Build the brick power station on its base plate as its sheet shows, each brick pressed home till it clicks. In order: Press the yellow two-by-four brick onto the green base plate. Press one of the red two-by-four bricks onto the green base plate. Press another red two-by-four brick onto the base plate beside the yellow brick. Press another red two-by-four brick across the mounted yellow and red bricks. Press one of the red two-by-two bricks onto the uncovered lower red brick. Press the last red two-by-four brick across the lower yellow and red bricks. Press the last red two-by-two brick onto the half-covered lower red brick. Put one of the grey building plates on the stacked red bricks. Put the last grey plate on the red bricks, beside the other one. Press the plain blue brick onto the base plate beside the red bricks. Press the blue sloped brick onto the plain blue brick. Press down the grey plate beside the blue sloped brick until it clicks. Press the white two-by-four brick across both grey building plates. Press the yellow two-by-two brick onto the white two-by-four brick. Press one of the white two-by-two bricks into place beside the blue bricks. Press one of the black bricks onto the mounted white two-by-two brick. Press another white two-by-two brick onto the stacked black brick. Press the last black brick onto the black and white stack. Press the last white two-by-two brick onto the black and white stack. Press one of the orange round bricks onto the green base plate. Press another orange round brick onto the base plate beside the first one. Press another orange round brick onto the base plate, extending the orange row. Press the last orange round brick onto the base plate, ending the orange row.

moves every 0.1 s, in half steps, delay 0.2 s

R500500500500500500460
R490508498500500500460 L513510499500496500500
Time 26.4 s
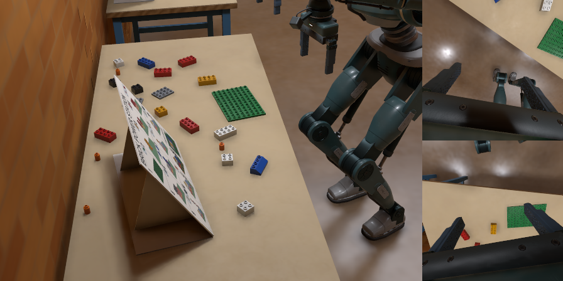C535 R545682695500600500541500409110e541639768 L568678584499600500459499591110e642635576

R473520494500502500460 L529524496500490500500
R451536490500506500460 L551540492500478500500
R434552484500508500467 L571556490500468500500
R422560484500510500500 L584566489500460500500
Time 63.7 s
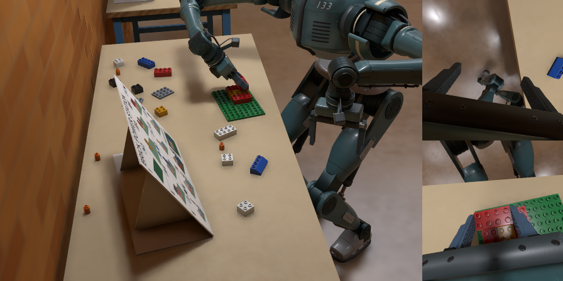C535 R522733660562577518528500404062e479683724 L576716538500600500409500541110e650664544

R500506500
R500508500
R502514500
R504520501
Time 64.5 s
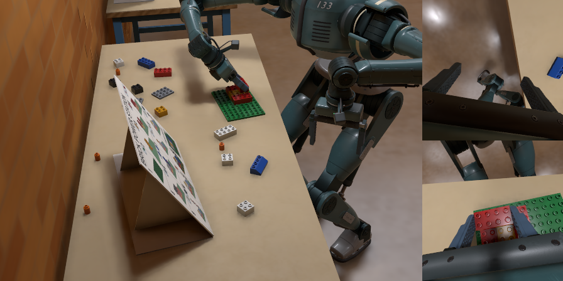C535 R522735660562576519529500404062e479684723 L576716538500600500409500541110e650664544

R504514503
R502504500
R500502500
hold
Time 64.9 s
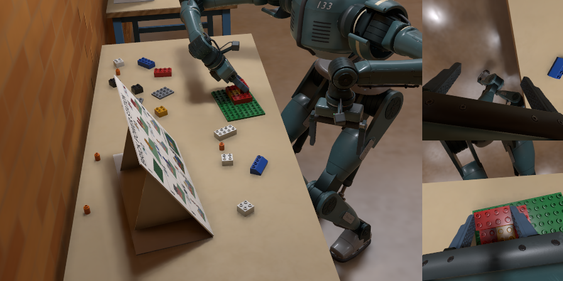C535 R522736660562576518528500404062e479685723 L576716538500600500409500541110e650664544

hold
hold
R500502500500500500510
R500502500500500500509
hold
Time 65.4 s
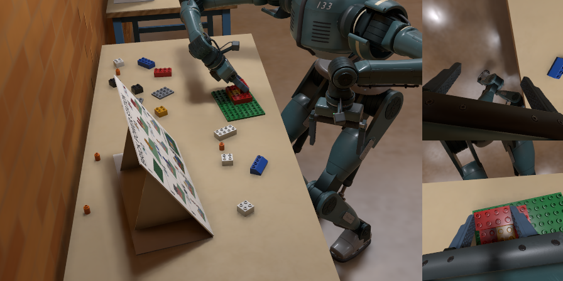C535 R522736660562576518528500404062e479685723 L576716538500600500409500541110e650664544

hold
R500496500
R500480500
R498462500
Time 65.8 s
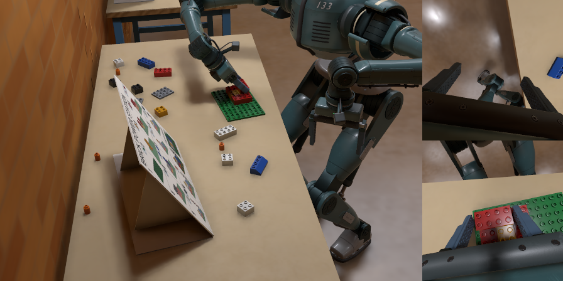C535 R522736660562576519528500404071e479685723 L576716538500600500409500541110e650664544

R491454494501506504500
R481458484503512507487
R458470467506522511500
R436480452507530514500e494474480
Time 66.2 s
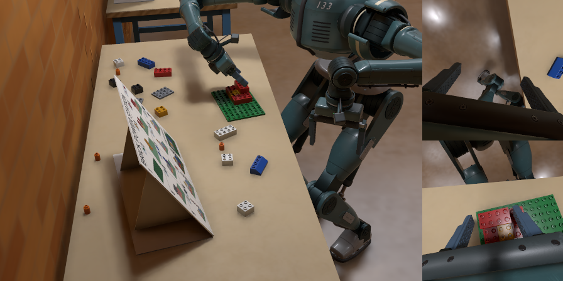C535 R521728659561578517525501403071e479682724 L576716538500600500409500541110e650664544

R422490441507538518500
R415496437508544520500
R415500437506548520500
R415502437507550518500
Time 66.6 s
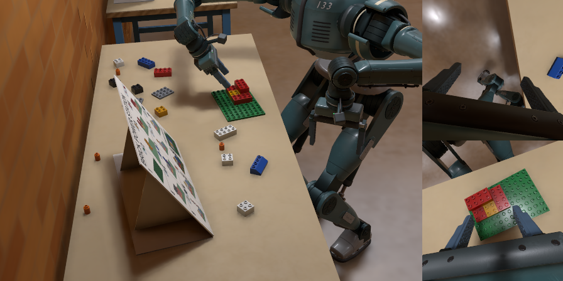C535 R506724648555583507501508400071e478677720 L576716538500600500409500541110e650664544

R417504438505552517500
R419506438503552517500e498484471
R421504439501552515500
R420502441500552512500
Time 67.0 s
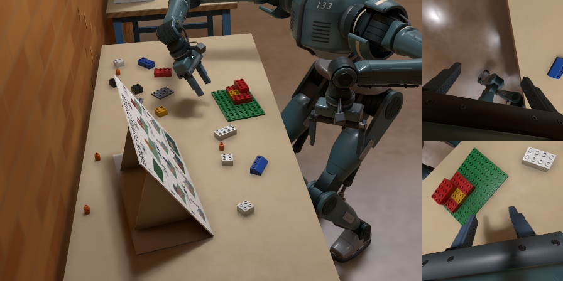C535 R488725635544590492462510408058e477675713 L576716538500600500409500541110e650664544

R418504440498552510500
R417504438496552509500
R415504436494554507500
R413504437495552505500
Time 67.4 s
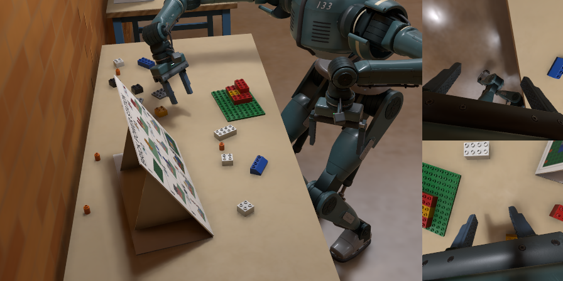C535 R470725622531593478430507429058e477673706 L576716538500600500409500541110e650664544

R415508437493550505500
R418514440491546502500
R433522449491536502500
R448528463493528503500
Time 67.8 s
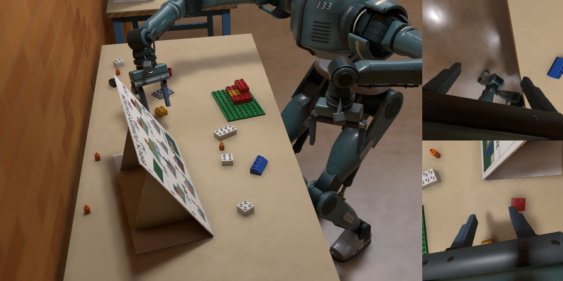C535 R452726608517592465408502460058e478673694 L576716538500600500409500541110e650664544

R468530477496518501500
R486532489498510502500
R497522495
hold
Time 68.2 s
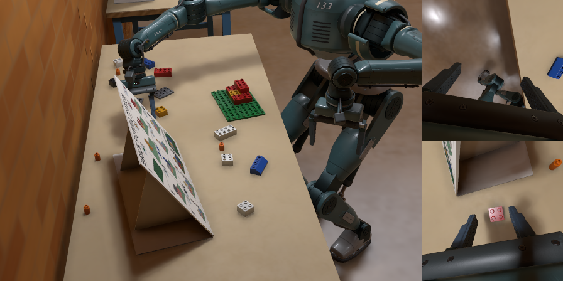C535 R442732601510591459403501477058e481677684 L576716538500600500409500541110e650664544

R500502500
hold
R500504500500500500492
R500520500500502500500
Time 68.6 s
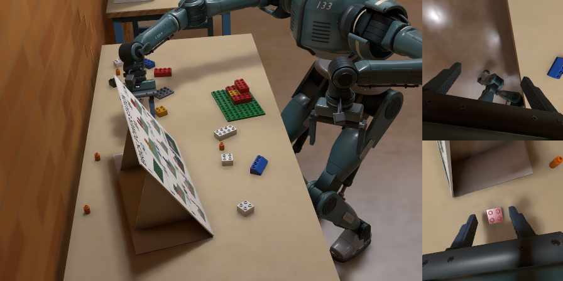C535 R442734601509591459402500479058e481678684 L576716538500600500409500541110e650664544

R498538502
R498544502
R498536500
R500522500
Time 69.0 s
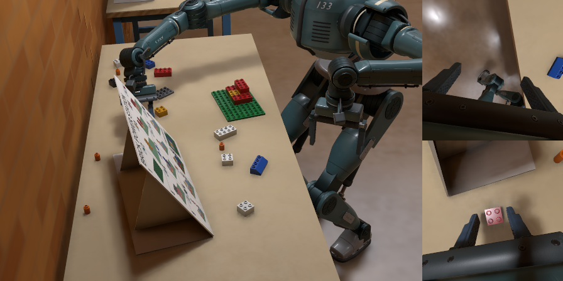C535 R442739601509591459402500479050e482680683 L576716538500600500409500541110e650664544

hold
hold
R500500500500500500472
hold
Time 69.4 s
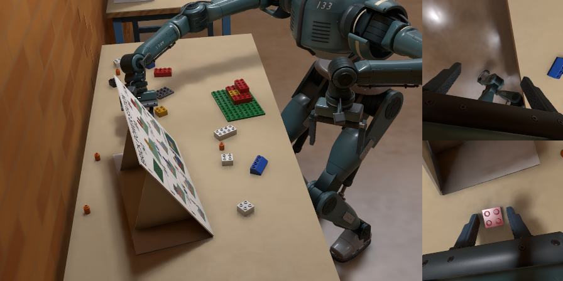C535 R442743601508591459402500479050e482683682 L576716538500600500409500541110e650664544

hold
hold
hold
hold
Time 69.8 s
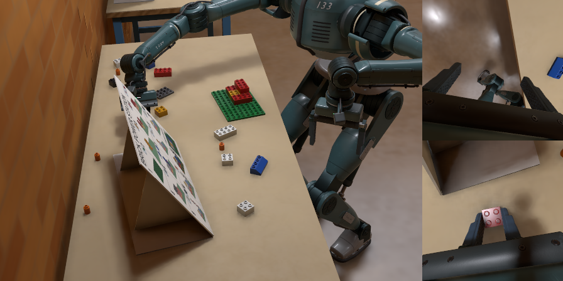C535 R442743601509591459402500479031e482683682 L576716538500600500409500541110e650664544

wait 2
R500482500
R500462500
R498446500
R498442500
R500450500500500498500
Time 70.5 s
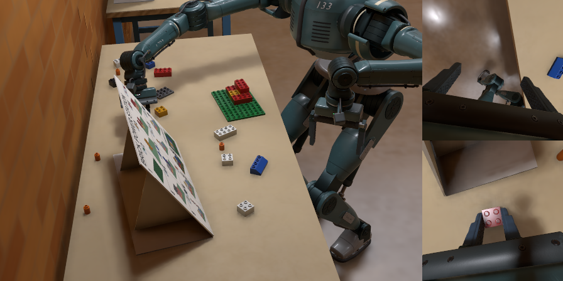C535 R442739601508591459402500479031e482681683 L576716538500600500409500541110e650664544

R502464500
R500480500
hold
hold
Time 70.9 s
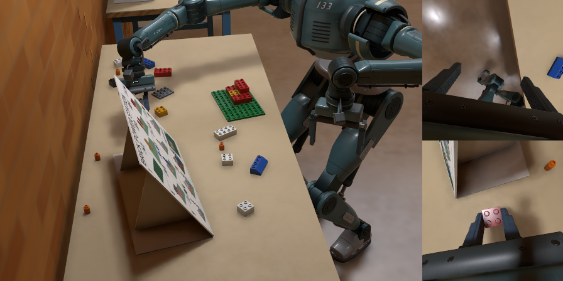C535 R442729601509591459402500479031e481676684 L576716538500600500409500541110e650664544

hold
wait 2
R502502500
hold
hold
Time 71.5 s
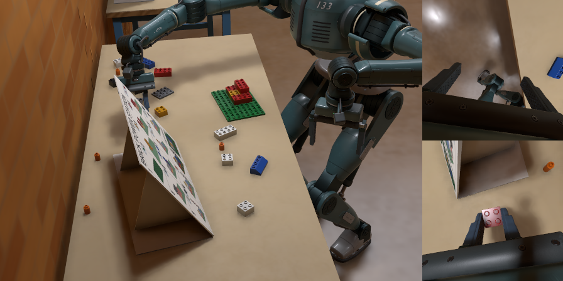C535 R442728601509591459402501479031e481675684 L576716538500600500409500541110e650664544

hold
R500496500e500490502 L500496500e500494500
R500484500e500478502 L500484500e500482500
R500466500e500466502 L500466500e500470500
R500452500e500460502 L500454500e498464500
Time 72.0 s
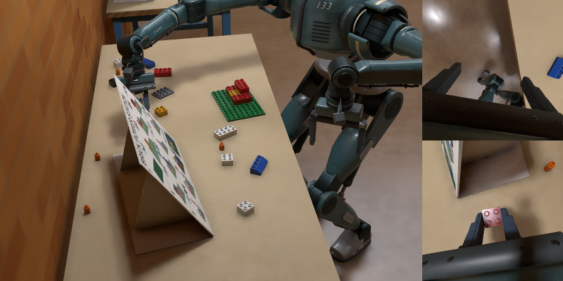C535 R442728601509591459402501479031e481675684 L576716538500600500409500541110e650664544

R500458500e500464502 L500460500e498466500
R500468500e500470502 L500468500e500468498
R500468500e500464502 L500466500e500464498
R500460500e500456502 L500458500e500456500
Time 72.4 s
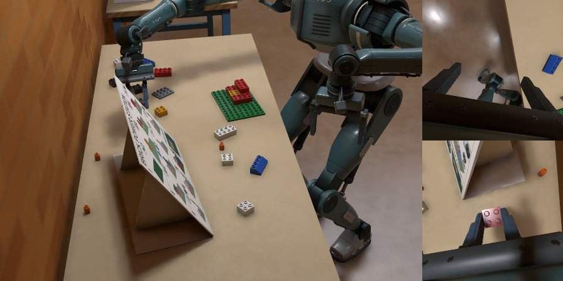C535 R442719601509591459402500479031e481667684 L576707538500600500409500541110e650657544

R500462500e500462502 L500462500e500460500
R500474500e500470500 L500474500e500466500
Re500484500 Le500482498
hold
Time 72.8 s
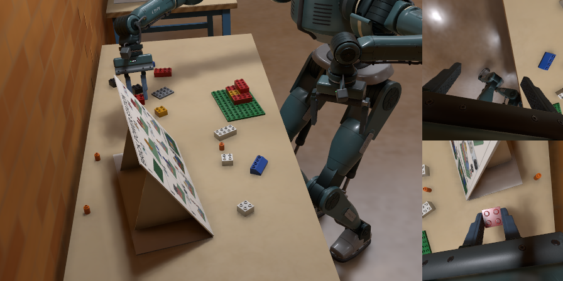C535 R442711601509591459402500479031e481659684 L576699538500600500409500541110e650648544

L500502500
hold
hold
R520502510
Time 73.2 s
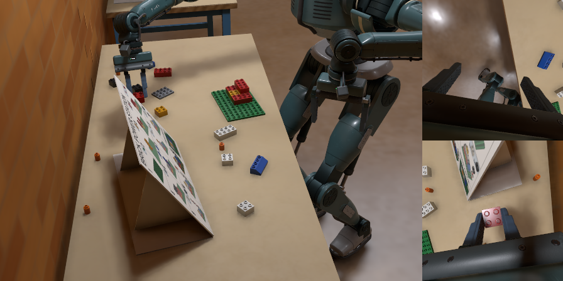C535 R442710601509591459402501479031e481657684 L576698538500600500409500541110e650646544

R544506523
R567510540
R586510548498498500500
R597512553500496500500
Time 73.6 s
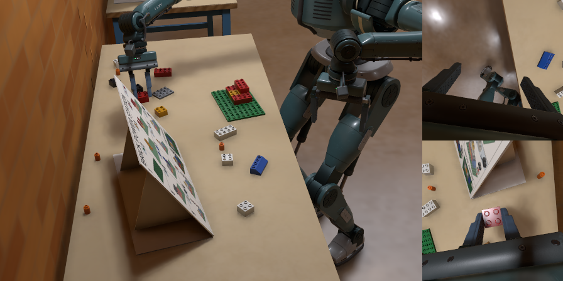C535 R447711603509591459402500480031e479657691 L576698538500600500409500541110e650646544

R601514554500496498500
R599514553500496498500
R599516555500496498500
R599516555e505494554
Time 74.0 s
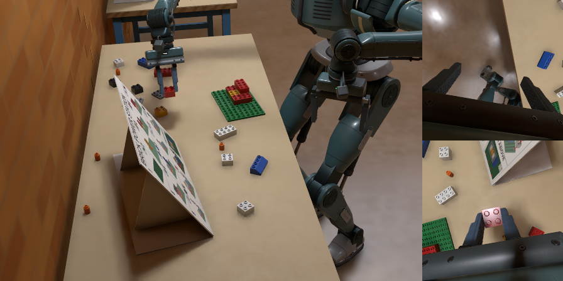C535 R467714614509591458402499478031e477656710 L576698538500600500409500541110e650646544

R599516553500496498500e506492548
R597514553
R599514553500496500500
R597516553500496500500
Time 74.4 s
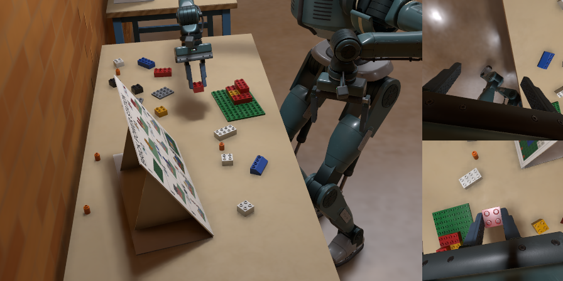C535 R488717626510590458403500476031e478655722 L576698538500600500409500541110e650647544

R595520552
R592526550502498498500
R584528546502496500500e502516509
R562536535
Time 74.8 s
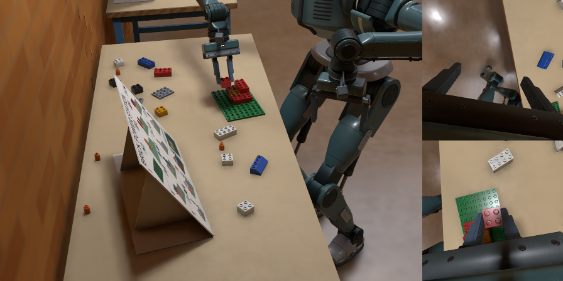C535 R509720638511590458403499474031e480657730 L576698538500600500409500541110e650647544

R540542523
R522546511
R507540504
R500524500
